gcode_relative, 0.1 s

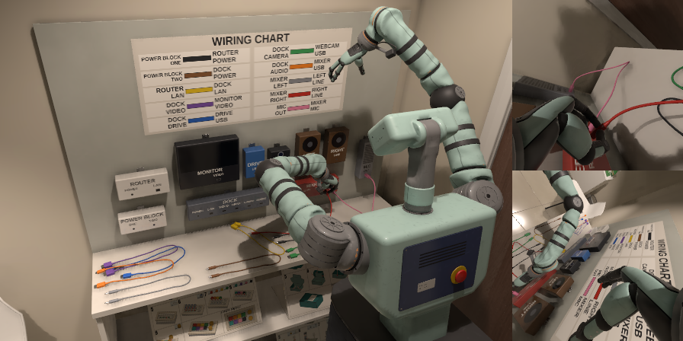R 534 -82 606, 44 -29 -85, 27 94 -18, 81, tips 13 -10 103, 18 89 104, 3 90 105. L 583 -85 122, 31 0 -95, -2 100 0, 0, tips 14 -30 90, 16 -46 91, 6 -38 52. Base. Camera -502 631 921, 82 -31 -48, -35 -93 1

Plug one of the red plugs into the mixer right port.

G4 P0
